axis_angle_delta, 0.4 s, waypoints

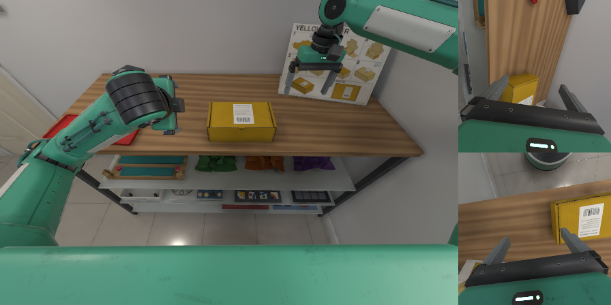R 609 -249 1060, 0 0 -100, -1 100 0, 110. L 526 151 1056, 76 1 -65, 65 0 76, 110. Base. Head 0 52. Camera 130 -1 1354, 61 0 -79, -1 -100 0

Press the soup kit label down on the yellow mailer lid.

done
